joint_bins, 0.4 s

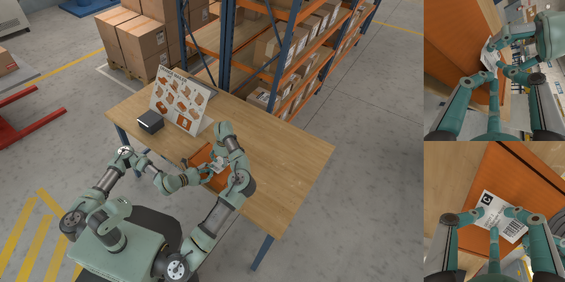R joints 115 24 -115 67 -97 106 26, 598 -194 899, 0 0 -100, -93 37 0, 41, tips 0 -29 147, 24 14 147, -25 14 147. L joints 86 8 -89 120 44 -93 -62, 515 -161 908, 77 -55 -32, 34 -8 94, 13, tips 0 26 147, 7 -5 147, -7 -5 146. Torso joints 175. Base. Camera -132 -386 1952, 61 21 -76, 33 -94 1

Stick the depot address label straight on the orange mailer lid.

128 128 128 128 128 128 128 75 128 128 128 128 128 128 128 128 128 149 150 142 141 190 135 120 19 128 128 128 128 128 128 128 128 128 128 128 128 128
